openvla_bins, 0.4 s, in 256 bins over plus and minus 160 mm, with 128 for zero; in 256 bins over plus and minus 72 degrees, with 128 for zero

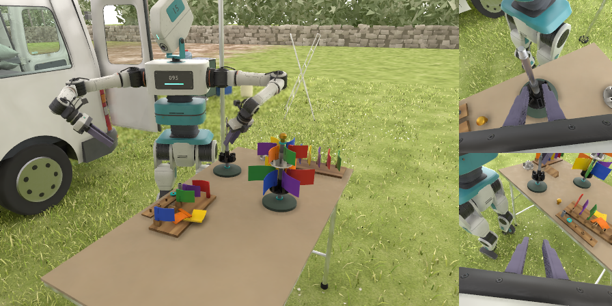R -551 -49 1519, 70 59 41, 23 36 -90, 31. L -3 -56 1665, -39 60 70, 73 -27 63, 30. Base. Camera 1527, -1 -93 -38

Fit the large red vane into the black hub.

128 128 128 128 128 128 63 185 122 103 125 115 116 61 128 128 128
